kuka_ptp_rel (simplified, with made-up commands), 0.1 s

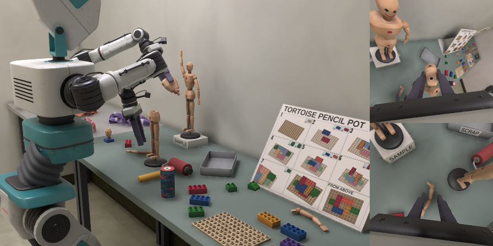R joints 104 -7 -114 84 -83 77 137, 439 37 62, 16 -19 -97, -76 -65 0, 39. L joints 97 22 -71 76 111 -75 42, 535 -46 324, 7 -66 -75, -27 -73 63, 37. Torso joints 296. Base. Camera -543 -1381 576, 64 73 -24, 75 -66 -1

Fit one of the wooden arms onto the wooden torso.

R: PTP_REL {A1 -0.74, A2 -0.17, A3 -0.58, A4 -0.33, A5 -0.55, A6 -0.57, A7 0.05}
L: PTP_REL {A1 -0.06, A2 0.17, A3 0.01, A4 0.26, A5 -0.01, A6 0.03, A7 0.08}
L: GRIP(0.0)
